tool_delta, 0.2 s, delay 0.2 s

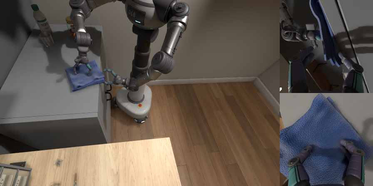R -245 557 485, -10 88 -46, -99 -7 10, 53, tips 0 -32 95, 8 31 97, -8 32 96. L -136 559 480, -96 -29 4, -26 80 -54, 49, tips 0 30 96, 8 -31 97, -8 -29 97. Camera 1480, 9 82 56, 99 -10 0

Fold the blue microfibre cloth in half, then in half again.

R499495500500500499499t500501501i500500500m500501501 L501502500500499500508t500504499i500497500m500495500
